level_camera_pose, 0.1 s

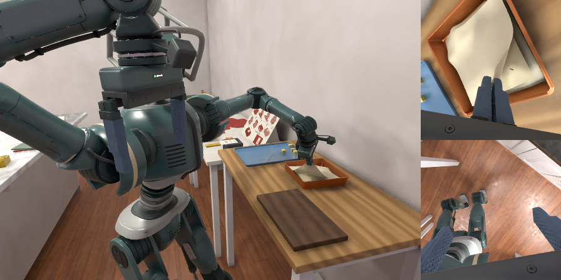R -91 131 346, 0 100 0, -52 0 -85, 110. L 400 459 955, 28 88 37, -54 47 -70, 2. Base. Camera 563, -2 33 94, 100 5 0
R477533336500600500448500415110 L600615489528588537446547430002 B500500500

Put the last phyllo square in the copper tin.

L598620486528589537446547430003
